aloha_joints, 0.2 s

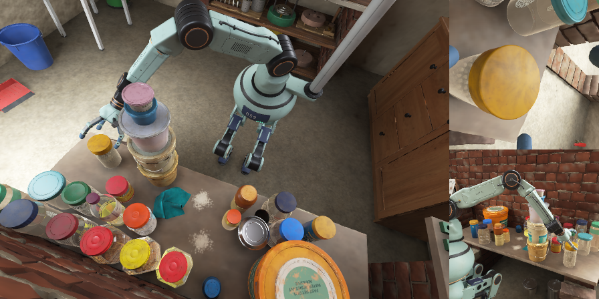R joints 54 54 82 108 33 -66, 483 -551 211, 70 -28 -66, 0 -92 39, 128, tips 0 -72 146, 63 36 147, -62 36 146. Torso joints 65. Base. Camera 765 11 977, -51 -8 -86, -37 92 13
[0.947, 0.937, 1.427, 1.891, 0.573, -1.157, 0.90, 0.000, -0.072, 0.146, 0.063, 0.036, 0.147, -0.062, 0.036, 0.146, 0.065, 0.000, 0.000, 0.000]

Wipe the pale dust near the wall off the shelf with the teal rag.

[0.976, 0.888, 1.498, 1.840, 0.585, -1.185, 0.75, 0.000, -0.060, 0.146, 0.052, 0.030, 0.147, -0.051, 0.030, 0.146, 0.065, 0.000, 0.000, 0.000]
